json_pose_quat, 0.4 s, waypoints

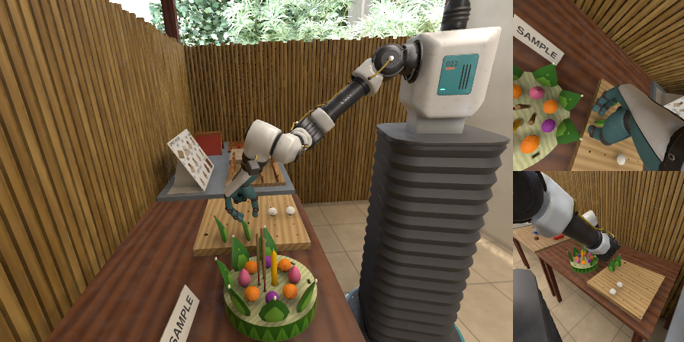R 372 -572 152, -15 24 -96, 7 -96 -25, 26, tips 15 26 125, 24 67 125, 7 68 125, -10 41 66, -21 39 59. Base. Camera 959 -391 493, -91 -23 -33, -23 97 -4
{"arm": {"position": [0.372, -0.572, 0.152], "rotation": [0.126, -0.989, -0.043, 0.070], "gripper": 0.026, "thumb": [0.015, 0.026, 0.125], "index": [0.024, 0.067, 0.125], "middle": [0.007, 0.068, 0.125], "ring": [-0.010, 0.041, 0.066], "little": [-0.021, 0.039, 0.059]}, "base": [0.000, 0.000, 0.000]}

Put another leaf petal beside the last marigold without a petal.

{"arm": {"position": [0.276, -0.638, 0.116], "rotation": [0.112, -0.964, -0.153, 0.186], "index": [0.024, 0.068, 0.125], "little": [-0.021, 0.039, 0.060]}}
